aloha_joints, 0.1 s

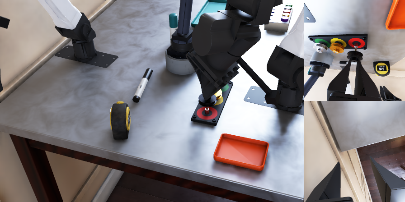R joints 1 28 71 84 92 0, 399 -300 969, -5 -3 -100, -2 100 -3, 75. L joints 32 -29 141 54 56 -66, 181 149 916, -13 -59 -80, 98 -22 0, 15. Camera 814 394 1423, -67 -42 -61, -48 88 -8
[0.563, -0.505, 2.458, 0.937, 0.969, -1.148, 0.20, 0.016, 0.487, 1.233, 1.472, 1.603, -0.004, 1.00]

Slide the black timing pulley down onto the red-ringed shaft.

[0.560, -0.505, 2.470, 0.928, 0.969, -1.151, 0.17, 0.016, 0.487, 1.233, 1.472, 1.603, -0.004, 1.00]
